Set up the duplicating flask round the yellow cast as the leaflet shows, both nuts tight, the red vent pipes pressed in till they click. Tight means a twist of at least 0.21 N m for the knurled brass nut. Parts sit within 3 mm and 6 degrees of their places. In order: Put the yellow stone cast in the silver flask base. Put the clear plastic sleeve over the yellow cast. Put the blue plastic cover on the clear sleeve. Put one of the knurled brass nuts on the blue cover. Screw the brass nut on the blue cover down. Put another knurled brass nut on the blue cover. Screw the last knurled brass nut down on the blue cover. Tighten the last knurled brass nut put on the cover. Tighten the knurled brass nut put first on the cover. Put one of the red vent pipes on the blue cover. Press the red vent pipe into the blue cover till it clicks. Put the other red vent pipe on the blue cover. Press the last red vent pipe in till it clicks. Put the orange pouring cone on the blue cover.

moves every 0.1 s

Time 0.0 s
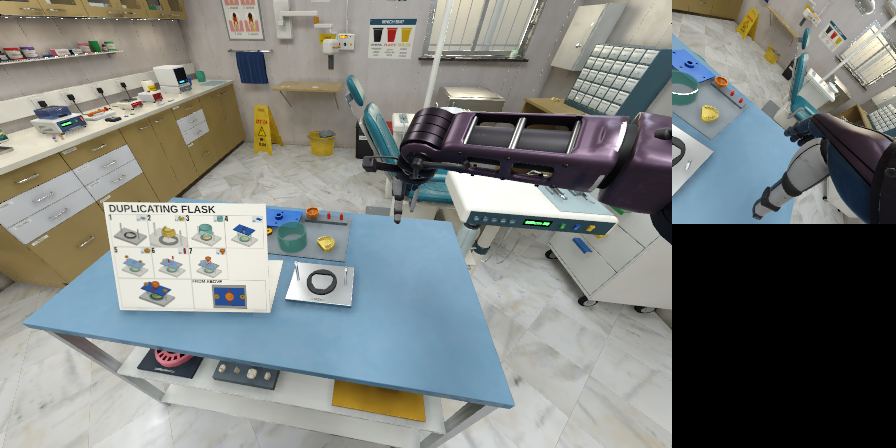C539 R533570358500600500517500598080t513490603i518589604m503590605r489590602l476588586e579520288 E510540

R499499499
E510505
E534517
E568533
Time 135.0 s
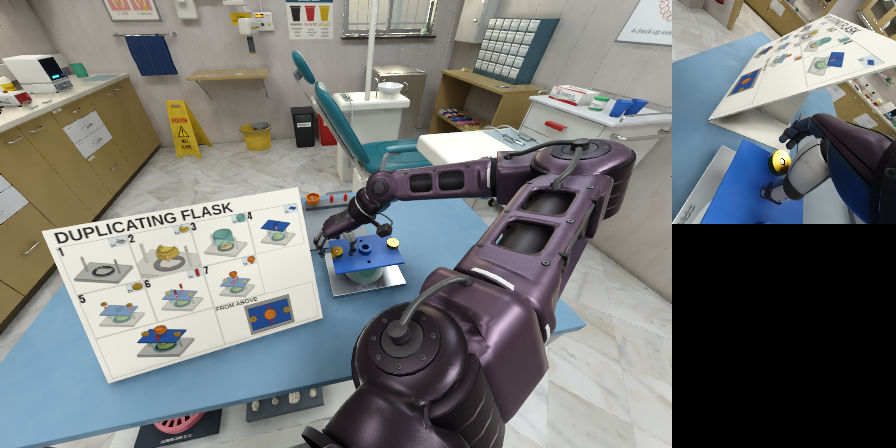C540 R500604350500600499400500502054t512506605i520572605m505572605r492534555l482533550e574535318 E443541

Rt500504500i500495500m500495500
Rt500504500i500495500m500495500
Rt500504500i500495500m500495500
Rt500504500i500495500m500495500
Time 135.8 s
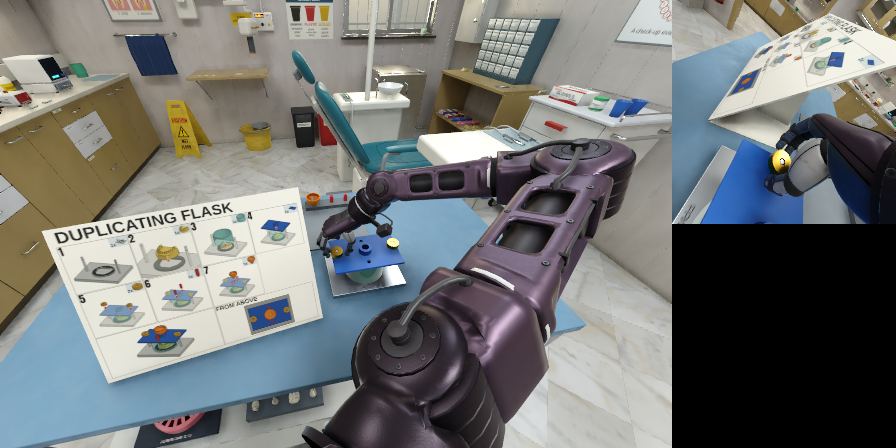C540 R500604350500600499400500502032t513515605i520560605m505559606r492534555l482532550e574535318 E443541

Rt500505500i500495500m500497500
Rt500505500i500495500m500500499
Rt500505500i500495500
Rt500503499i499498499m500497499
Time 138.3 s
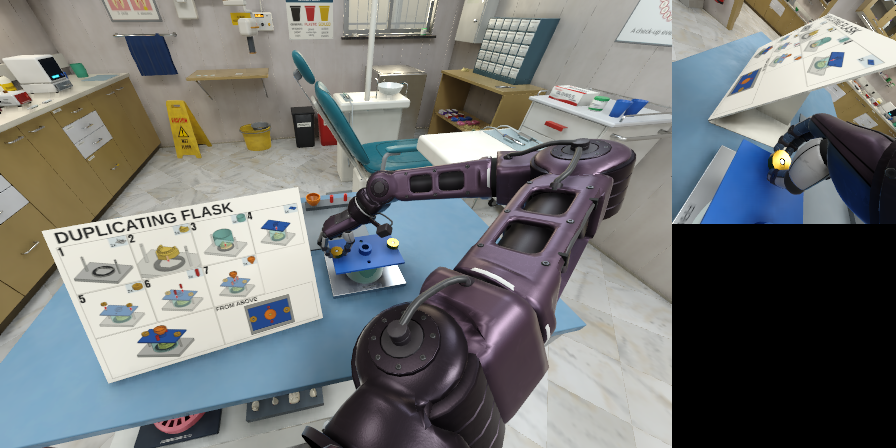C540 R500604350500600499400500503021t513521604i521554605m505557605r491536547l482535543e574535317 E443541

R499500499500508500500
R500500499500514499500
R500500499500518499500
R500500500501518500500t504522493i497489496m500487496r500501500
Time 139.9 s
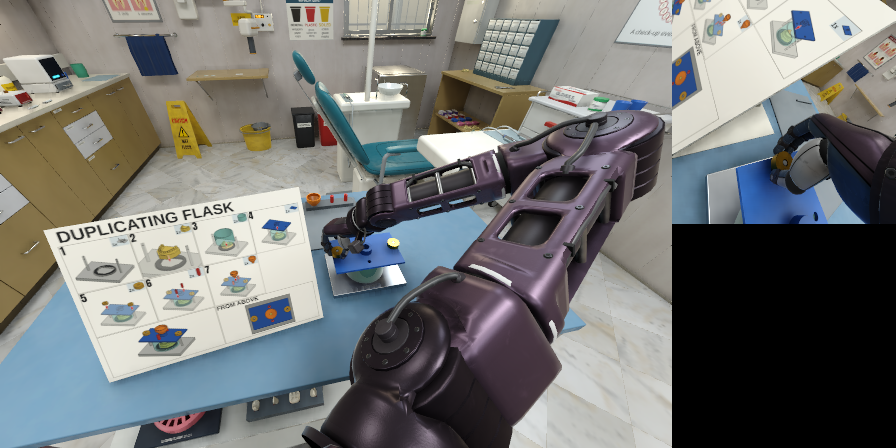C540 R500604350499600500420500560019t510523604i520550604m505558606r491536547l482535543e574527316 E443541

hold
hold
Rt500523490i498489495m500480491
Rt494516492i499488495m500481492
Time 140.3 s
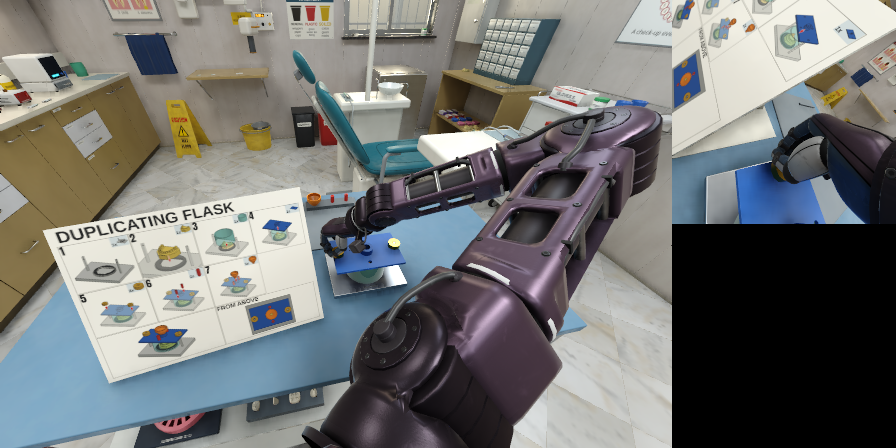C540 R499604349499600499417500556000t522542597i519547603m504554605r491536547l482535543e574526316 E443541

R501499498500500500500t494510496
Rt495511495i498488496
Rm502482492
R503500498t495512494i497486495
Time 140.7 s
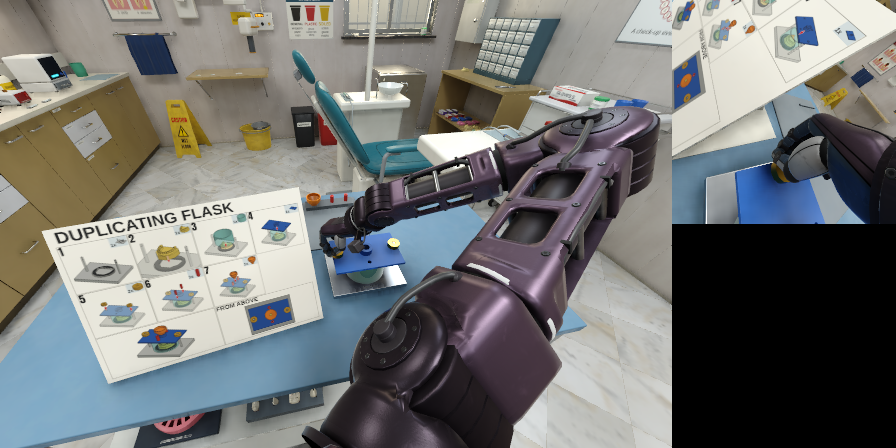C541 R498604349498600499417499556000t521543598i519547605m507552605r491536547l482535543e573526316 E443541

Rt496512494i498485494m500481492
Rt495506497i499491496m495487494r500499501l500500501
Rt493487504i499505500m497501499r500500503l501498502
Rt493467506i500521501m500518500r500498506l501499504
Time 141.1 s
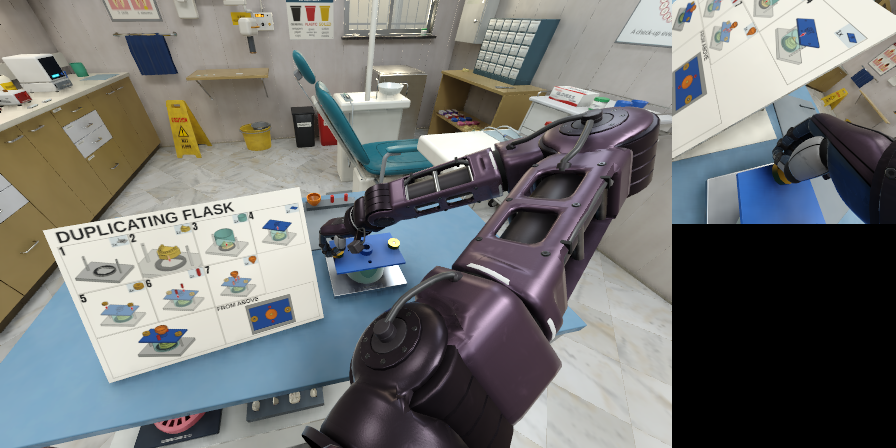C540 R498604349498600499417499556000t519542598i520550605m506553605r491536549l482534544e573526316 E443541

Rt493462505i501523501m500521500r500499504l501499506
Rt492460503i500520500m500520499
Rt492466499m500508500r500500502
Rt498492500i499504499m500502500
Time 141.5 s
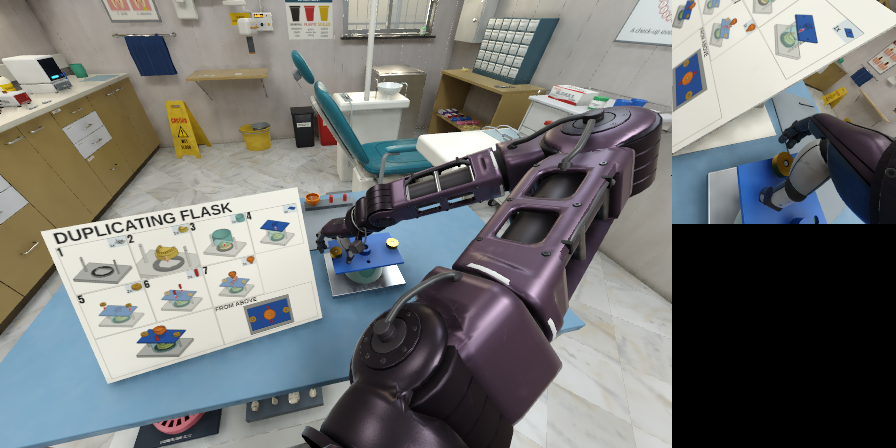C540 R499604349499600499417499556063t511498603i521573606m506574605r491535553l482533549e573526316 E443541

Rt500503501l500500501
Rt502508501r500500501
hold
R500500499500494499500
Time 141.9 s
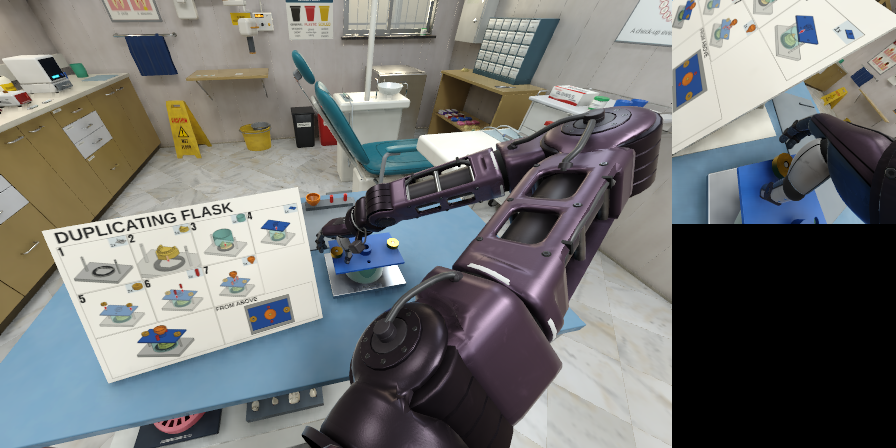C540 R499604349499600499417500556056t513505604i520573605m506573605r491535554l482533550e573526316 E443541

R501500499500487499500t500501500r500499501
R501500501500481499500e487481504
R501500502500479500500
R500500502501474500500
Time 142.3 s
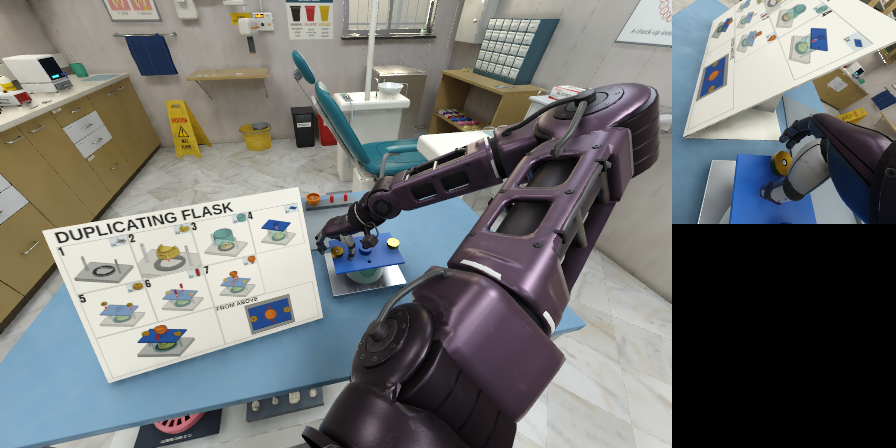C540 R500604350500600499406501533055t513505604i520573605m505573605r492534555l482533550e570521317 E443541

R499500499500467500500
R500499499500471500500
R503499502500484500500
R504499503501495499500
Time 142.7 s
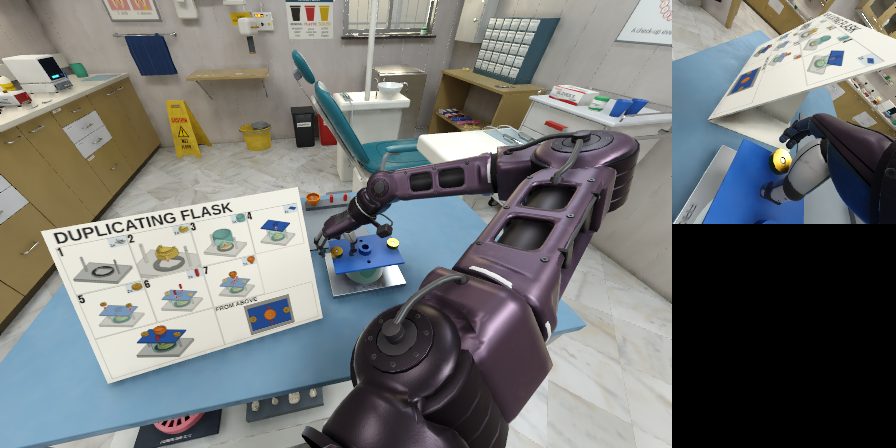C540 R501604350500600499400500503055t513505604i520573605m505573605r492534555l482533550e574533317 E443541

hold
hold
hold
R498500500t500506500i500494500m500495500
R497500500500500501500
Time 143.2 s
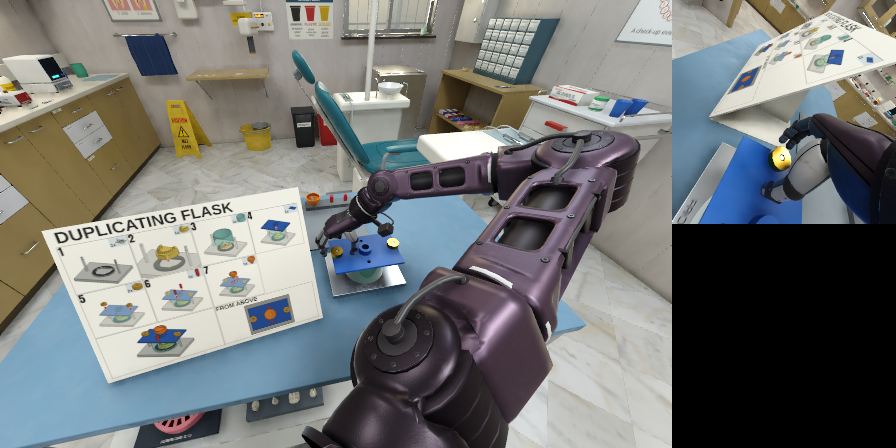C540 R501603350501600500400501503053t513506604i520572605m505572605r492534555l482533550e574533317 E443541

Ri500494500m500495500
Rt500505500i500495500m500495500
Rt500504500i500495500m500495500
Rt500504500i500495500m500495500
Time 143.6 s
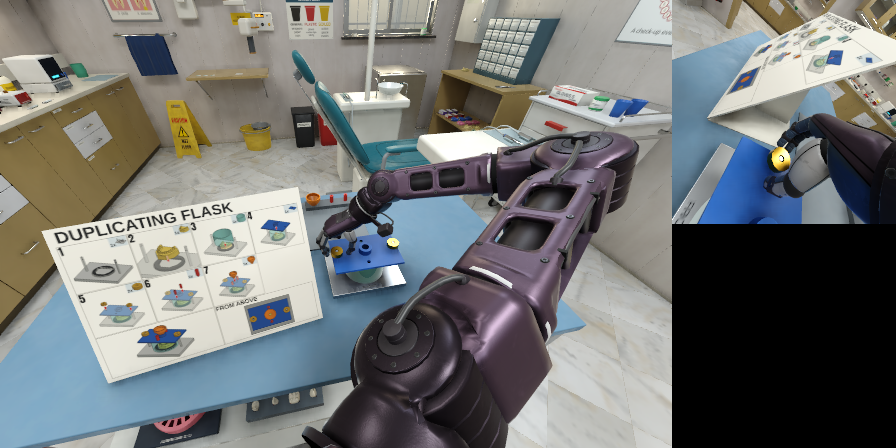C540 R501604351500600500400500503038t513514604i520564605m505565605r492534555l482533550e574533318 E443541

Rt500504500i500495500m500495500
Rt500504500i500495500m500495500
Rt500504500i500495500m500495500
Rt500504500i500495500m500495500
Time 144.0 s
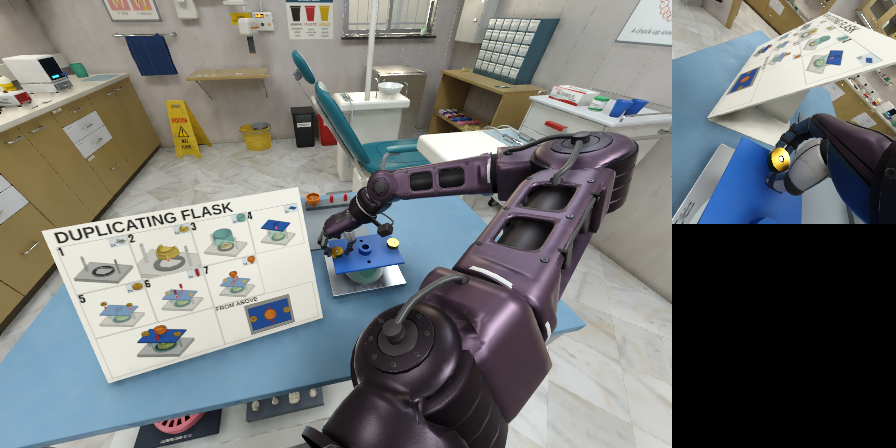C540 R501603351500600500400500503029t513518604i520559605m505560606r492534555l482533550e574533318 E443541

Rt500504500i500501500m500499500
Rt500504500
Rt500504500m500501499
Rt500504500
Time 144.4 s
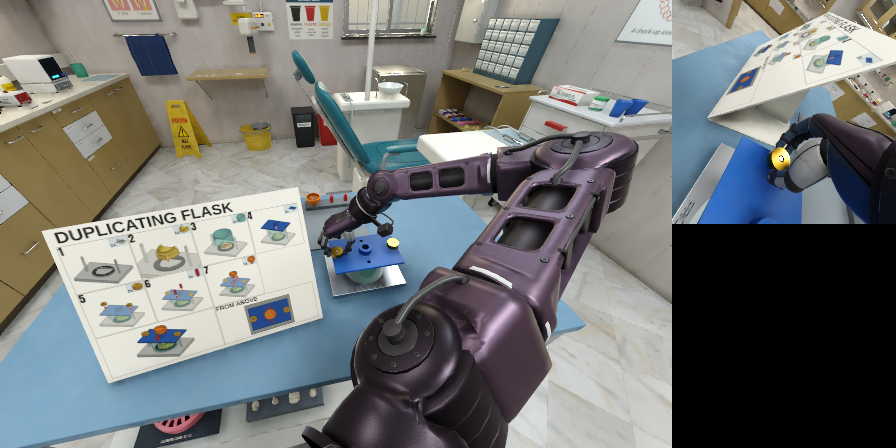C540 R501604351500600500400500503026t513522605i520561605m505561605r492534555l482533550e574533318 E443541

Rt500504499i499497500m500496499
Rt501511497i499493499m500491498r500500498l500500498
Rt501517494i499490497m499488496
Rt502521493i499489497m499488496r500500497
Rt502521492l501500498
Rt502522492i498489497m500488496r500500498
R499499499r500500498l501500498
Rt501523492i498488497r500500498l500500498
Rt502523491m500487495r500500498
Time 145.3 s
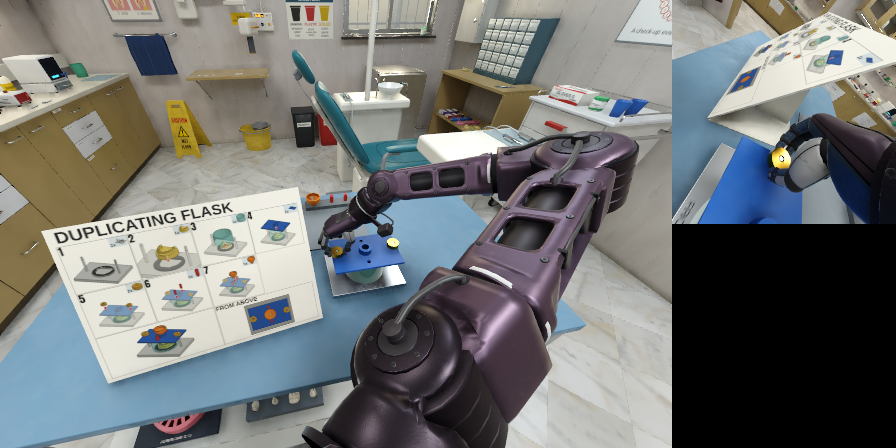C540 R501604351500600500400500503022t513524604i520558605m505558605r492533550l482533545e574533318 E443541

Rt502524491i498487497r500500498l500500498
Rt502525490r500501498
Rt502526490m500486495l500501498
Rt502526489i499486496r500501499
R499500499500502499500t502527489r500501499
R499500499500506499500m500486494l500501499
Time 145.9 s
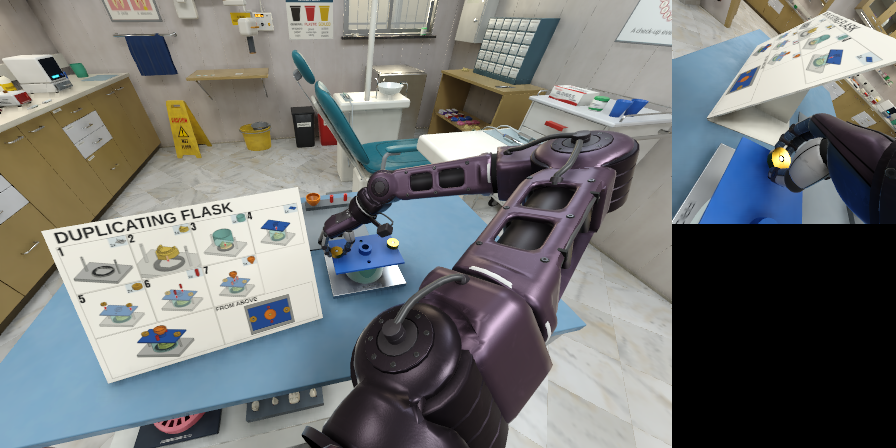C540 R501604350500600500400500505021t513524604i521558605m505558605r492535548l482534543e574533317 E443541

R499499499500509500500t502528488m500485494r500501499
R499499499500510500500i497486495
R500500500500510500500t504529487i497486495r499501499
R500500500500510500500
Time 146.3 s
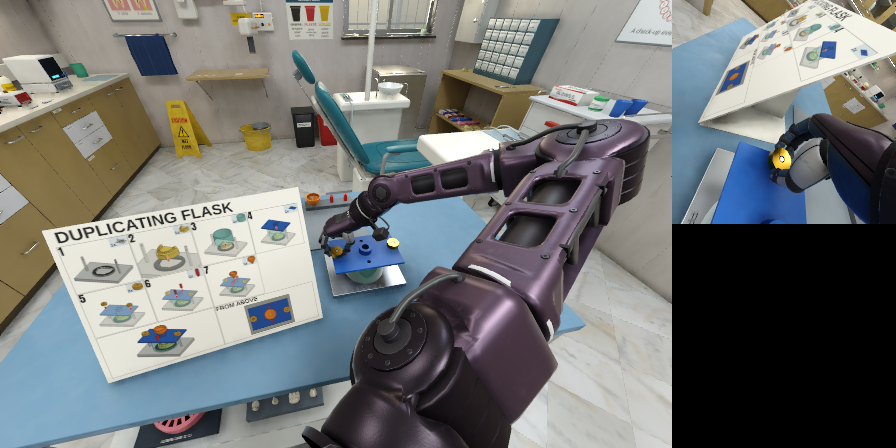C540 R501604350500600499402500518021t510524604i521557605m505558605r491536547l482535542e573530317 E443541

R500499500501511500500
R499499500501511500500
R499499501500508500500t508529487i497485495m499483493
hold
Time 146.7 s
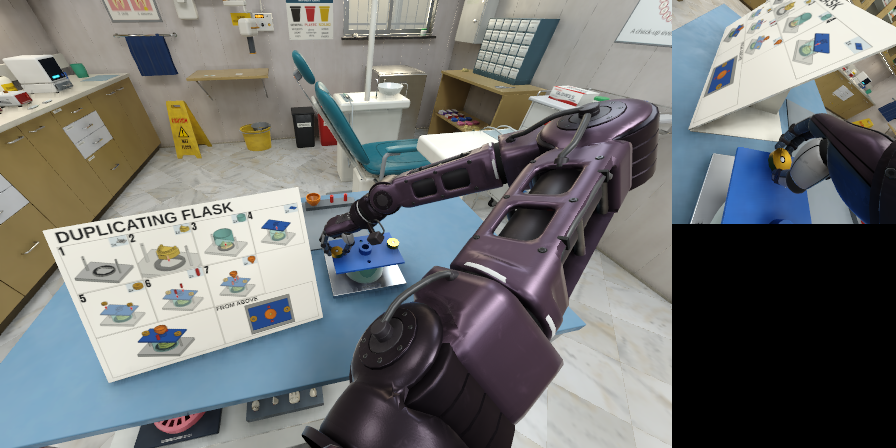C540 R501604350500600500404500529021t508524604i521557605m505559605r491536547l482535542e572525317 E443541

R500499501500502500500
Rt510529487
hold
Rt511529487
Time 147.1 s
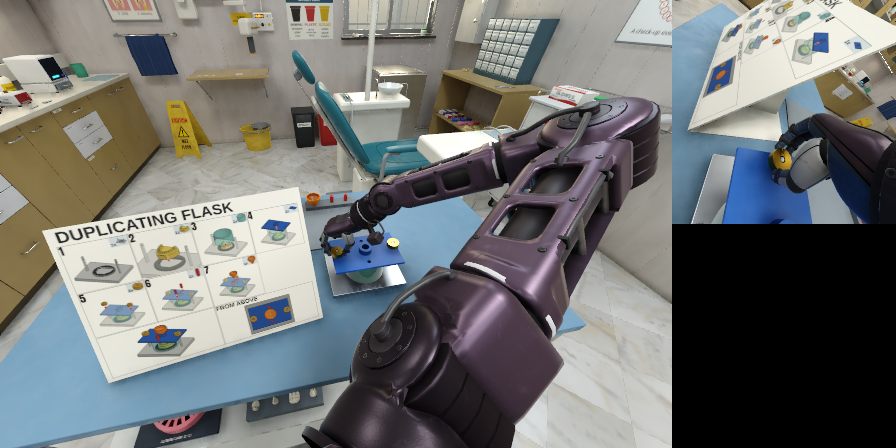C540 R501604350500600499405500530021t508524604i521557605m505559605r491536547l482535542e572524316 E443541

R500499501501504499500
R500499501501508499500
R500499502501510499500t512529487
R500499501500509500500
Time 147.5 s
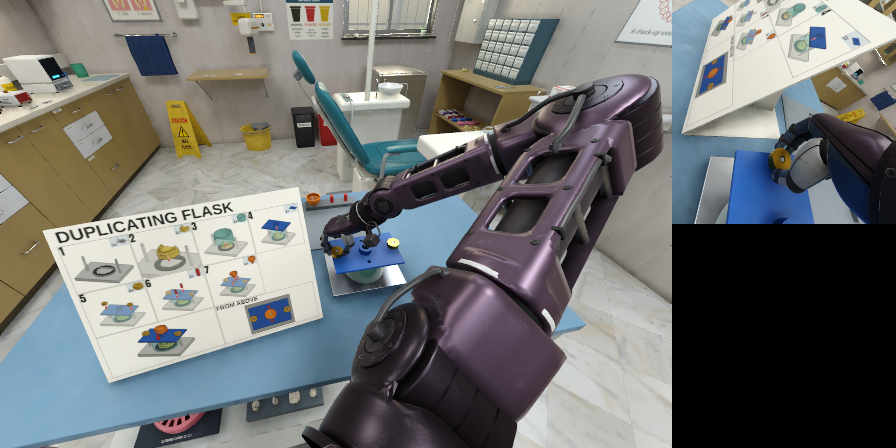C540 R501604350501600500408500538021t509524604i521557605m505558605r491536547l482535542e569520317 E443541

R500499501500506500500
R499500500500500500500t513530486
hold
hold
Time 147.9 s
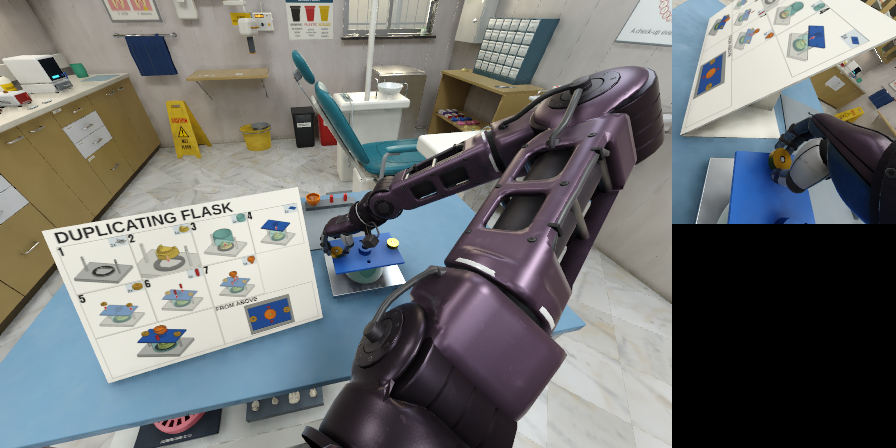C540 R501604350500600500408500539021t509524604i521557605m505558605r491536547l482535542e567518317 E443541

hold
Rt514530486
Rt513528488i497486496m500485494
Rt506513497i498494499m500493498
Rt499500500i500501500m500501500
Rt500498500i500503500m500502500
Rt501496500i500505500m500504500
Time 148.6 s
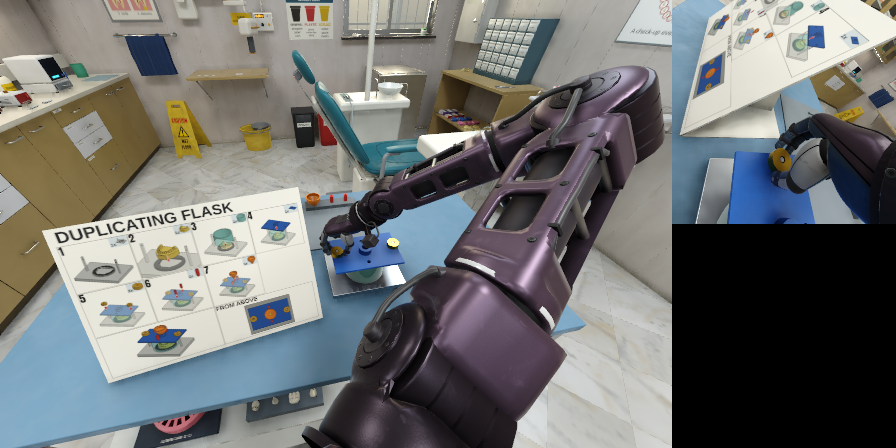C540 R501604350500600500408500539026t508522604i521560605m505561606r491536547l482535542e567518317 E443541

Rt503491500i499507500m500506500r500500501l500500501
Rt504492500i499506500m500504500r500498505l500498504
Rt503495500i499501500m500501500r500499504l500499503
Rt502499500r500499506l501498505
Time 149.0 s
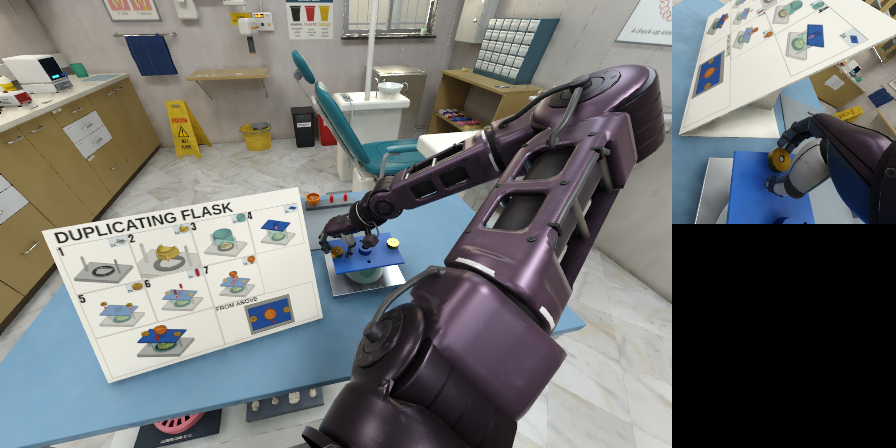C540 R501604350500600500408500539038t512514604i520565605m505565606r491534551l481534546e567518317 E443541

Rl501500503
Rr500499504l500500502
R499499499r500500502l500500501
R499497499l500500501
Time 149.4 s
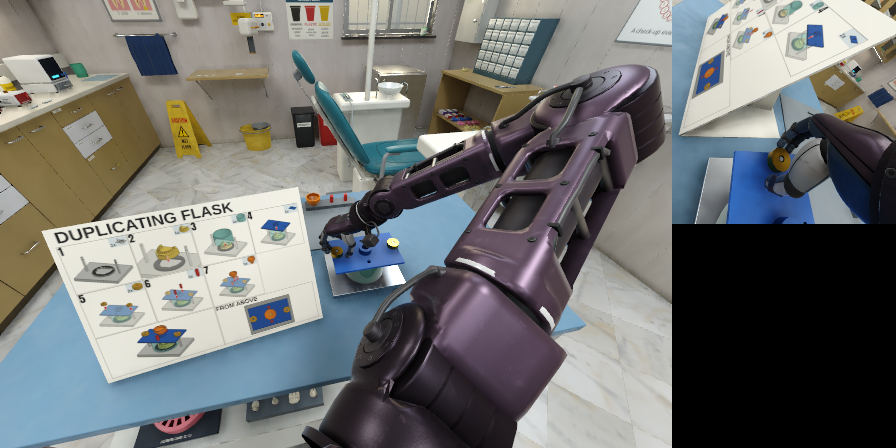C540 R501603350500600500408500539036t512515604i520563605m505564606r491534555l481533548e567518317 E443541

R499490500
R498482502500499500500l501500501
R499481516500497500500
R499486534500494500500
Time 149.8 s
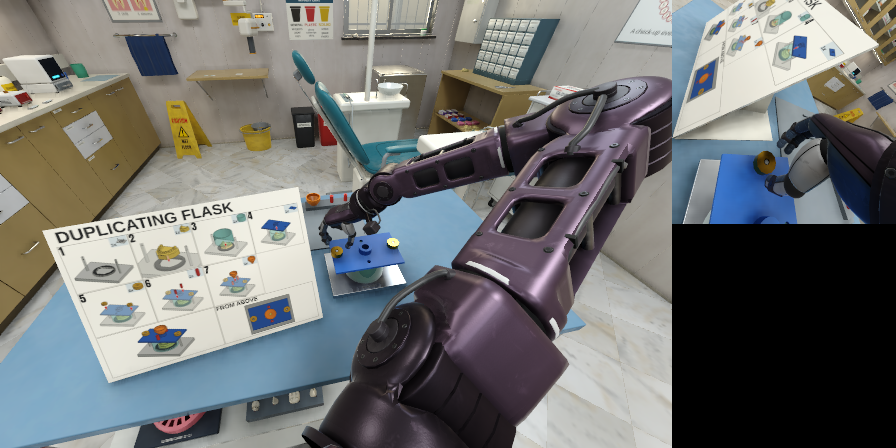C540 R501597355500600500407500537036t512515604i520563605m505564606r491534555l482533550e570519315 E443541

R498491549500493500500
R498493555500493500500
R499494551500501500500
R501497542501511500500
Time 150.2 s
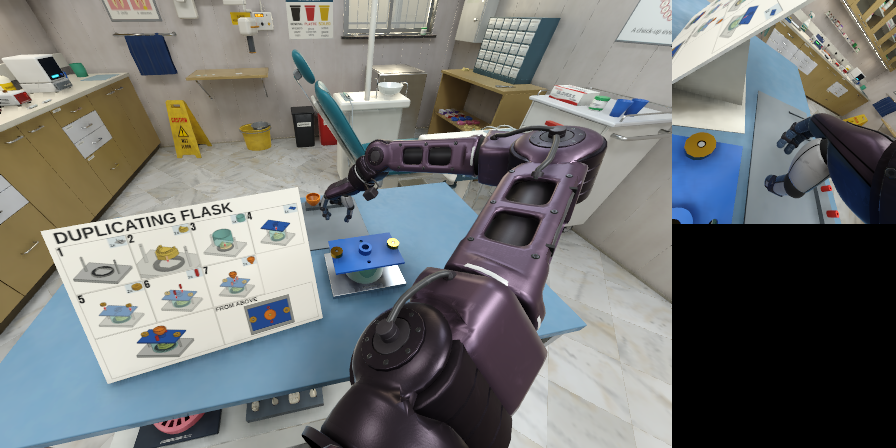C541 R501595374500600499406500534036t512515604i520563605m505564606r491534555l482533550e569533322 E443541

R503500535501518499500
R504501531501520499500
R504501530501521499500
R504501529501521500500
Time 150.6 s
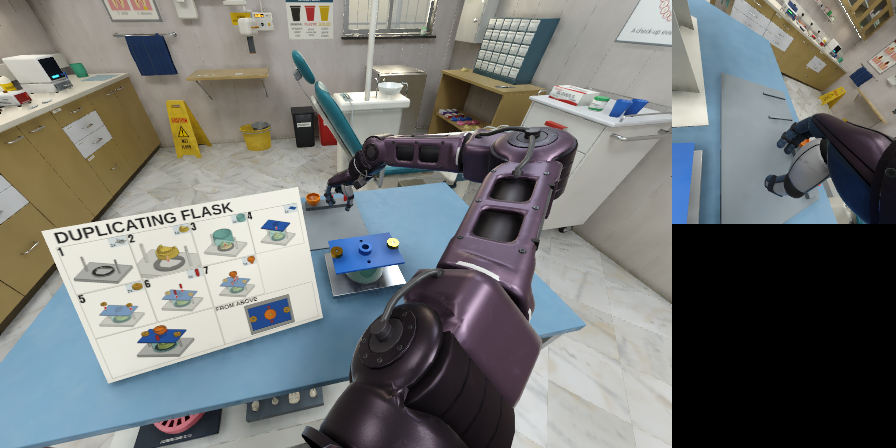C540 R502595387500600499418501557036t512515604i520563605m505564606r491534555l482533550e565535327 E443541

R504501529501521500500
R504500528501521500500
R504501528501521499500
R504501528501521499500
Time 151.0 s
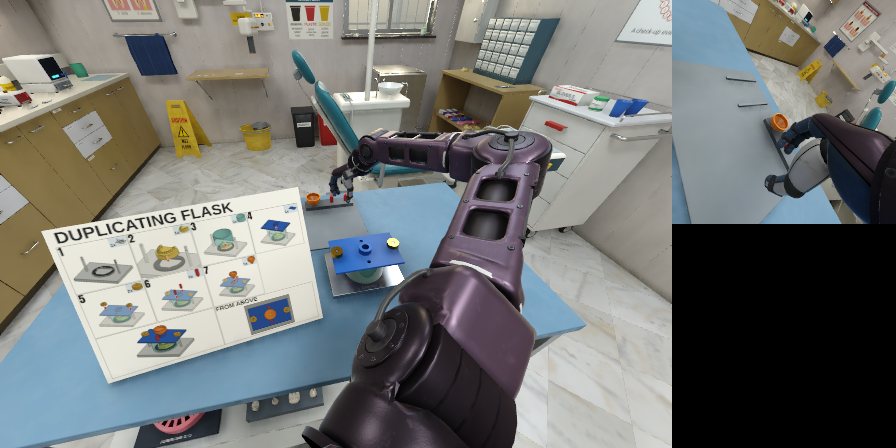C540 R504596397500600499435501576036t512515604i520563605m505564606r491534555l482533550e561538330 E443541

R503501529501521500500
R503501529501521500500
R503501529501521500500
R504500528501520499500
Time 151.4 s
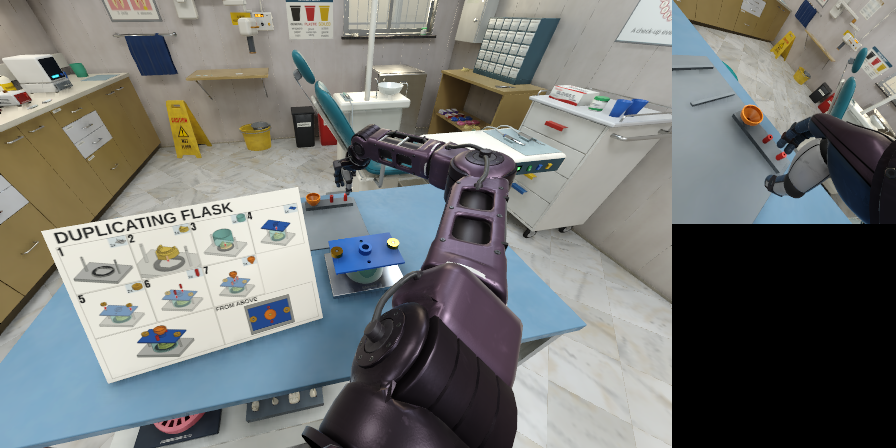C540 R506596409500600499459501591036t512515604i520563605m505564606r491534555l482533550e556546334 E443541

R504500528501520500500
R504500529501521500500
R504501529501521499500
R503503528501520499500
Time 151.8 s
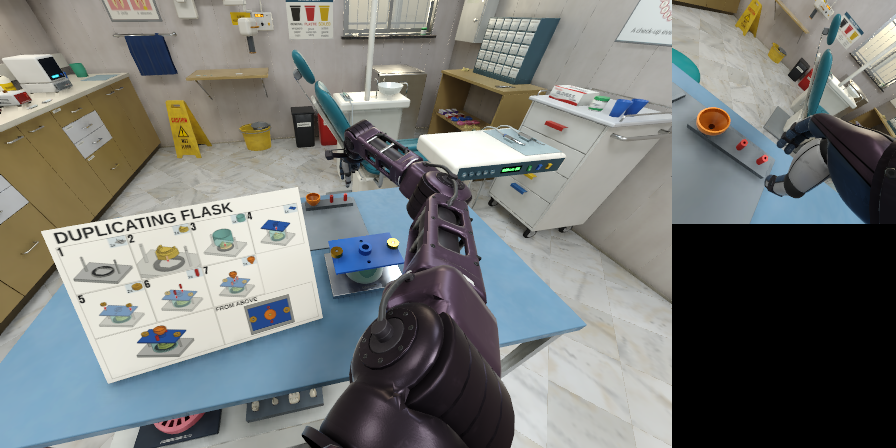C540 R508597421499600499486501599036t512515604i520563605m505564606r491534555l482533550e545559339 E443541

R502513525501518499500
R501526521501515499500
R501532514501510499500
R501530506501505499500
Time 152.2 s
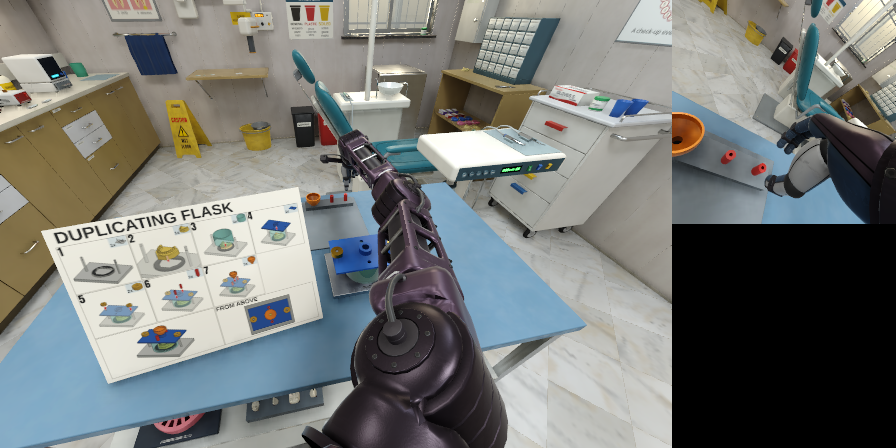C541 R509605429499600499506501600036t512515604i520563605m505564606r491534555l482533550e530565342 E443541

R501519501502502499500
hold
hold
hold
hold
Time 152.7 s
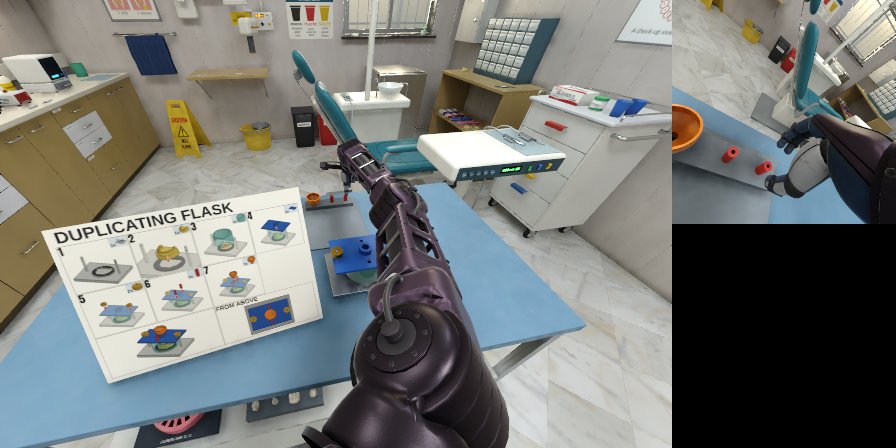C540 R509610430500600500508500600036t512515604i520563605m505564606r491534555l482533550e529567342 E443541

hold
hold
R500498498
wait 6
R498505496t500505500i500495500m500494499
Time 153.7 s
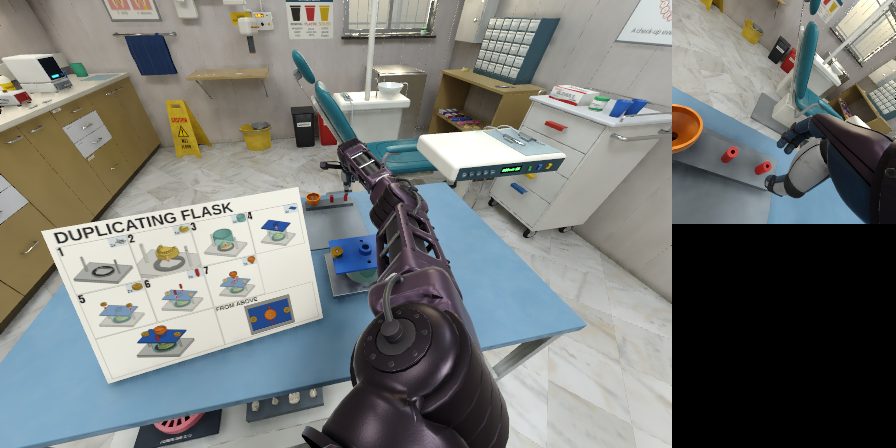C540 R509610430500600500508500600036t512515604i520563605m505564606r491534555l482533550e529567342 E443541

R496510494500499500500
R497509495m500495500
Rt500504500i500495500m500496500
R500500498m500496500
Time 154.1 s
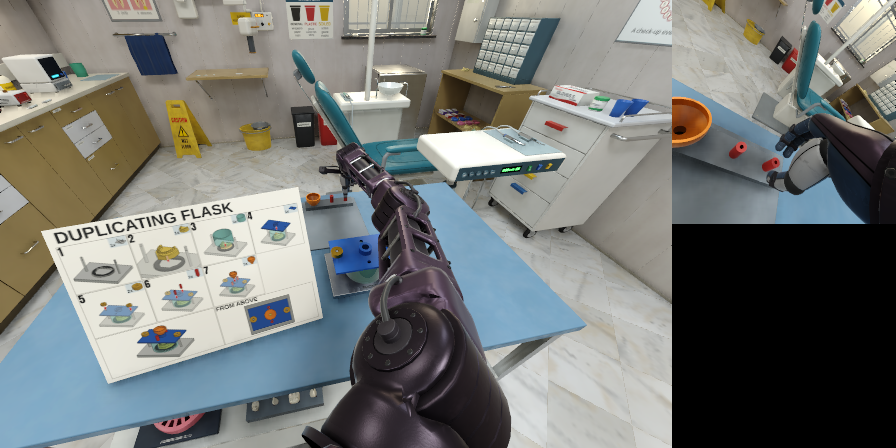C541 R508613429500600500507500600024t512520604i520557605m505557605r491534555l482533550e530568342 E443541

R500500498t500503500i500496500m500495500
R500504498t500503500i500495500m501496500
R500508498t500504500m501496500
R500507498t500504500i500495500m500495500
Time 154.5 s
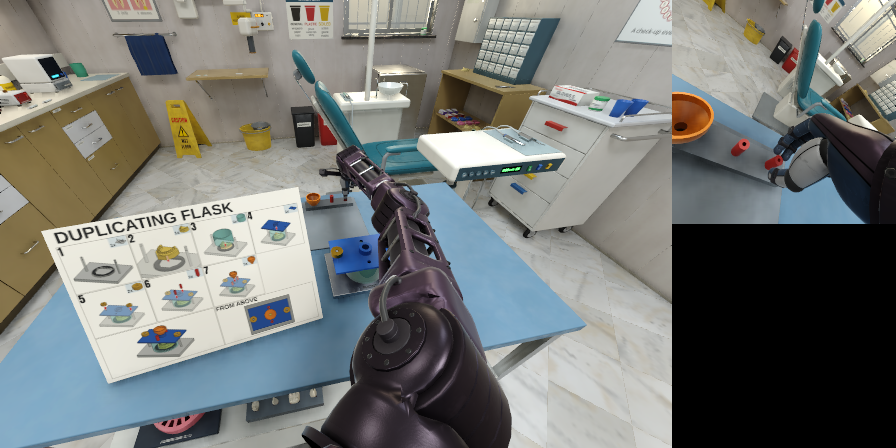C540 R508615429500600500507500600016t512523604i520552605m506552605r491534555l482533550e530569342 E443541

Rt500504500i500495500m500495500
Rt500504500i500495500m500495500
Rt500504500i500495500m500495500
Rt500499500i500496500m500495500
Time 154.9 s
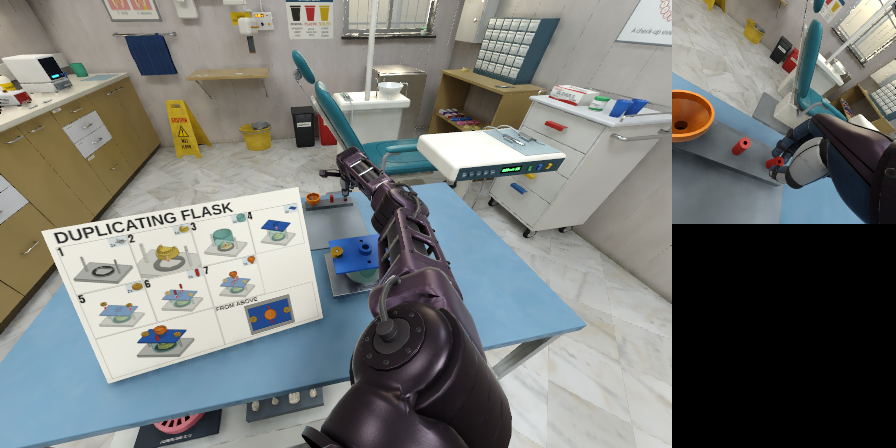C540 R508616429500600500507500600008t512526605i520547606m506547606r491534555l482533550e530569341 E443541

Rt500504499i499498499m500499499
Rt501509497i499497498m499498498r500500498l500500499
Rt501513496i499497498m499498497l500500498
Rt501511497m500496498r500500497
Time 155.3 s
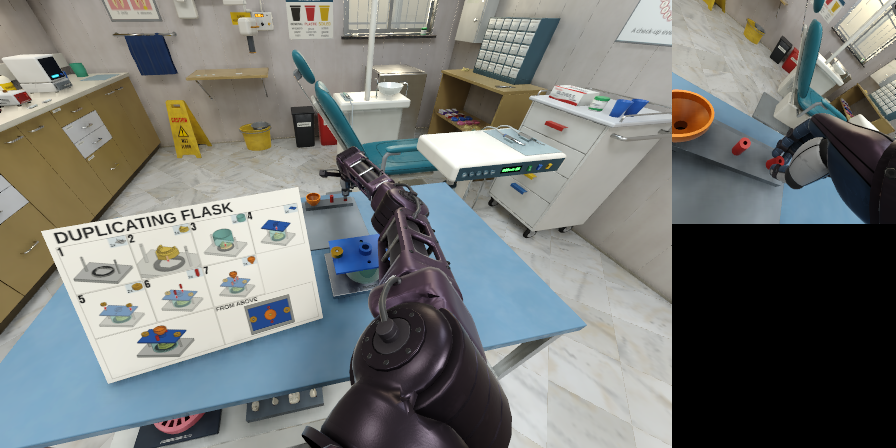C541 R508616429500600500507500600006t513528604i520547605m505547605r491534554l482533548e530569341 E443541

Ri499494498m500495498l501500498
Rr500500498l501501498
Rr500500498
Rt501510497i498494498r500500498l500500498
Rm500494498r500500498l500500498
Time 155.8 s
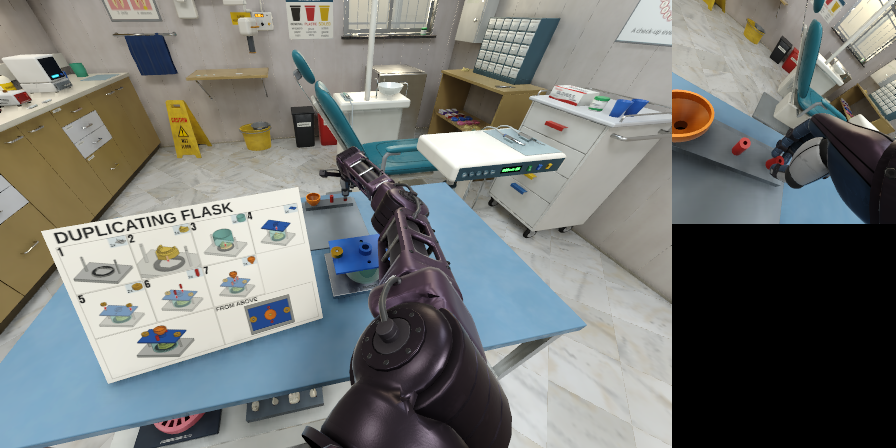C541 R508616429500600500507500600006t513528604i520546605m505547605r491534551l482534545e530569341 E443541

Rr500500498
R499495498r500501498l500500498
R499488498
R499476498
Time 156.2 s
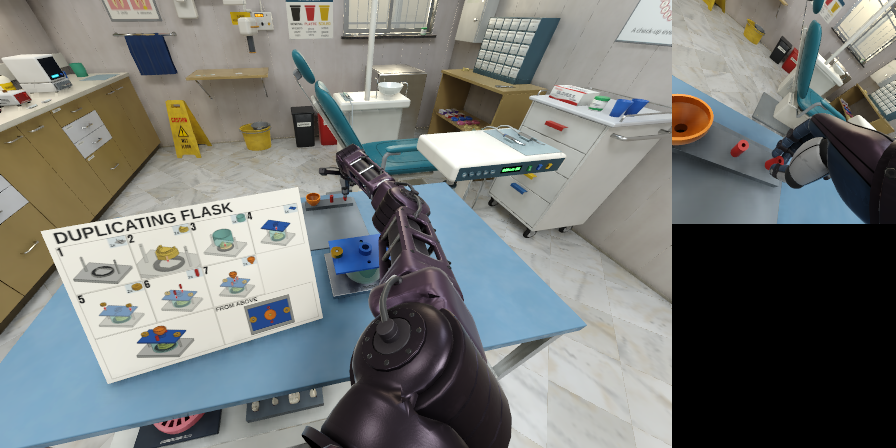C541 R508613429500600500507500600006t513528604i520546605m506546606r492535549l482534543e531568341 E443541

R500464499m499495497r500501499l500501499
R501456497
R501451493499499500500
R502455482500496500500
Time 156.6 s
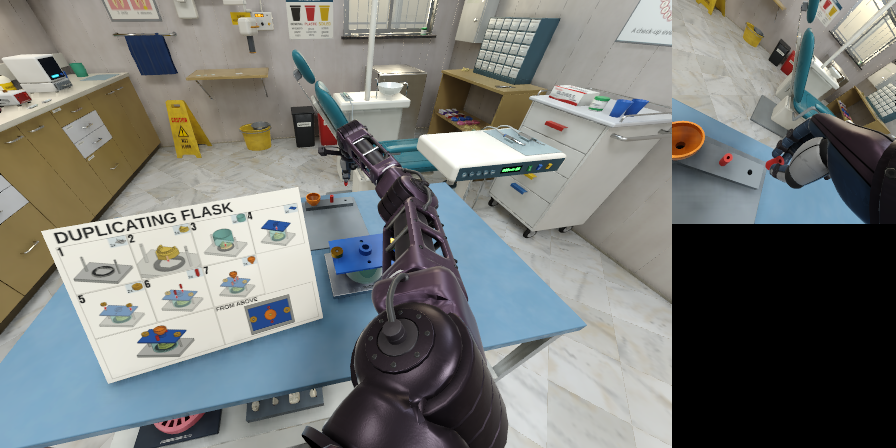C541 R508596427500600500506500600005t513528604i520546605m505546605r492535548l482535543e533563342 E443541

R505465467500493501500
R507478454500491500500
R507488446500489500500e560438475
R505496442499488500500e548428470
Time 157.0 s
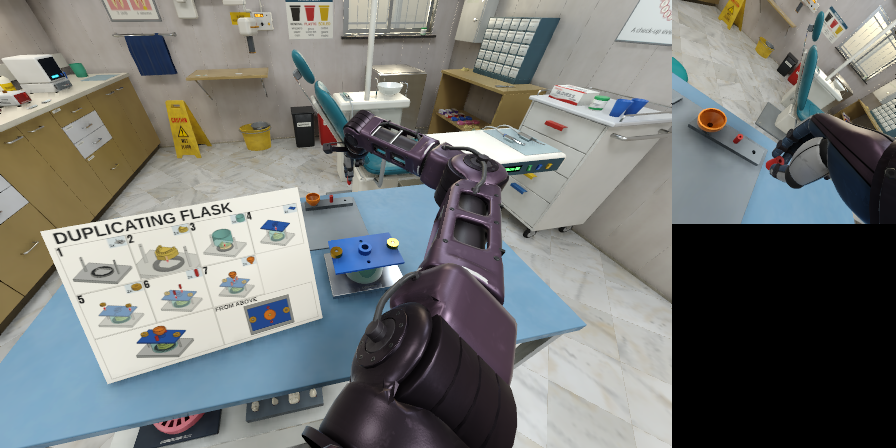C541 R510588413501600502495498600005t513528604i520546605m505546605r492535548l482535543e554549336 E443541

R506501440498489501500e536436467
R507502440498489501500
R508502441498489501500
R507501442498488501500
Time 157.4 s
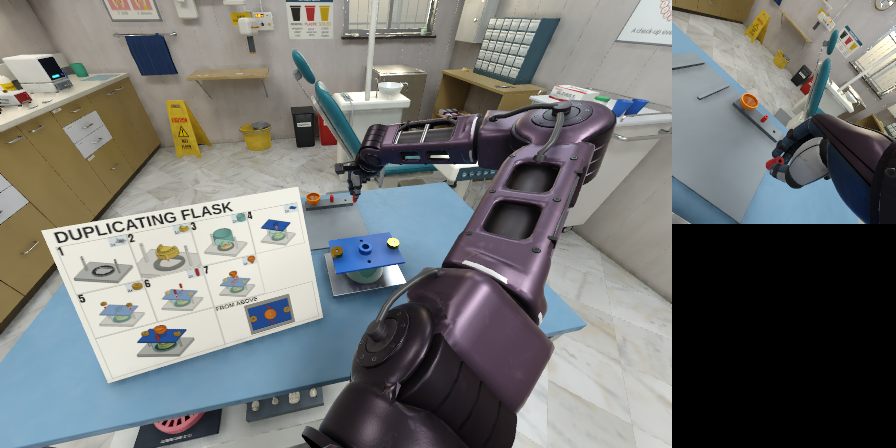C540 R514588387500600501478499598005t513528604i520546605m505546605r492535548l482535543e566526322 E443541

R507500442498488500500t500509497r500501499
R506502444498489500500
R506505447499490500500
R504511457499491501500
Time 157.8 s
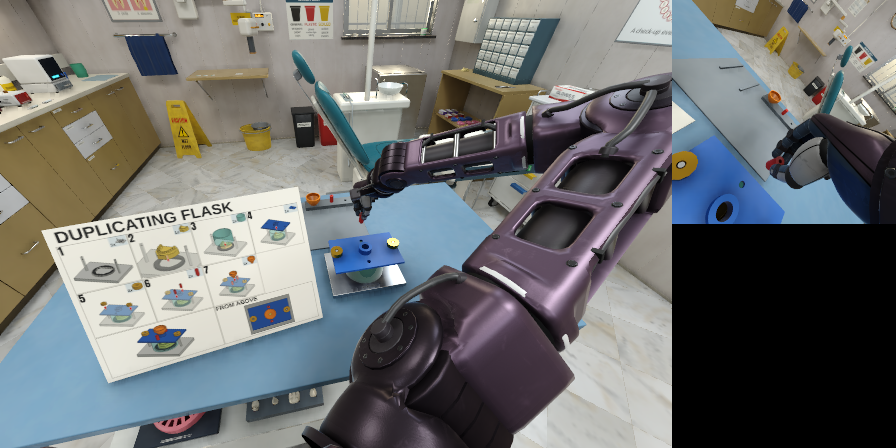C540 R516589366500600501464499593005t512528604i520546605m505546605r492536547l482535543e573518310 E443541

R502517474
R499517489499498500500
hold
R498503499
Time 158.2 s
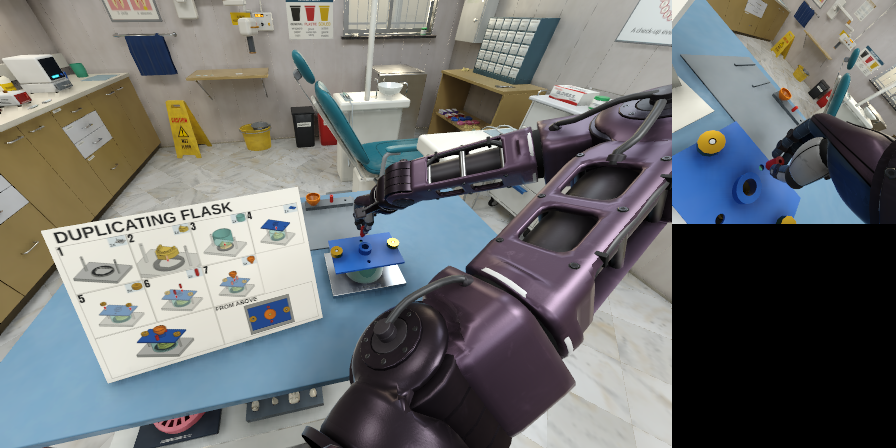C540 R517594362500600500461500592005t512528604i520546605m505546605r492536547l482535543e576519307 E443541

hold
hold
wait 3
R499500500
hold
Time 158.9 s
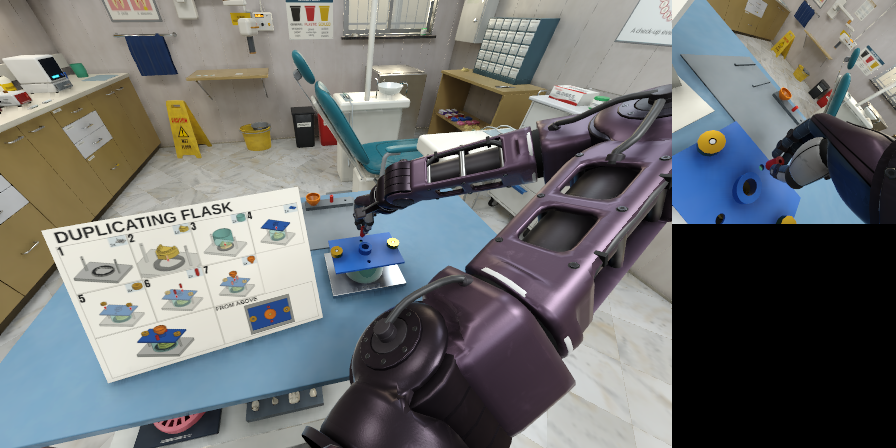C540 R517595362500600500461500592005t512528604i520546605m505546605r492536547l482535543e576519308 E443541

R498501500
hold
R499500500
hold
